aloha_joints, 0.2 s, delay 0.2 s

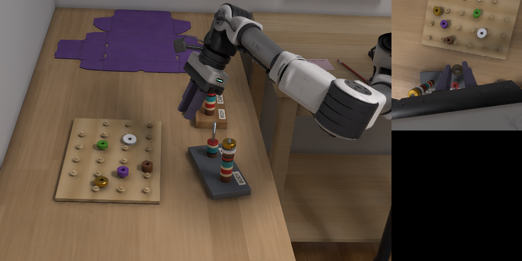R joints -69 105 77 123 95 92 -88, 703 80 136, 36 22 -91, 53 -85 0, 25. Torso joints 580. Base. Camera 570 1344 866, 7 -85 -52, -99 -12 6
[-1.206, 1.828, 1.339, 2.150, 1.665, 1.599, -1.528, 0.23, 0.580, 0.000, 0.000, 0.000]

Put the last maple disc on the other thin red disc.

[-1.322, 1.798, 1.276, 2.288, 1.636, 1.575, -1.432, 0.17, 0.580, 0.000, 0.000, 0.000]
